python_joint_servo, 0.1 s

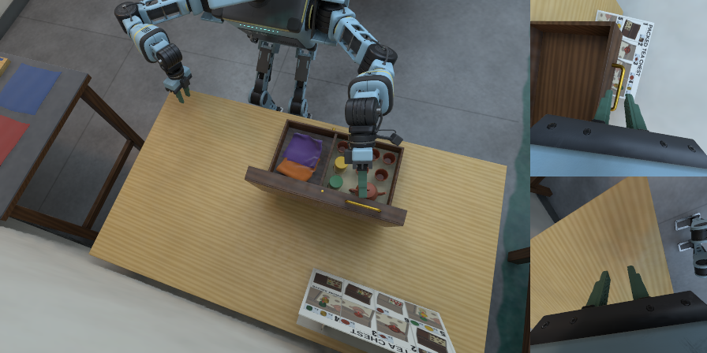R joints 127 58 -86 123 87 -91 -15, 472 -251 90, 18 0 -98, -97 17 -18, 32. L joints 142 44 -77 51 60 -68 -76, 757 519 362, 77 29 -57, 59 1 81, 22. Torso joints 314. Base. Camera 1070 459 1222, -30 -22 -93, -33 94 -11
right.servo_j([2.225, 1.006, -1.501, 2.147, 1.512, -1.587, -0.262])
right.gripper.move(0.032)
left.servo_j([2.471, 0.767, -1.337, 0.887, 1.042, -1.193, -1.321])
left.gripper.move(0.022)
torso.move(0.314)
base.move(0.000, 0.000, 0.000)

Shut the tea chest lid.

left.servo_j([2.468, 0.766, -1.334, 0.880, 1.043, -1.181, -1.328])
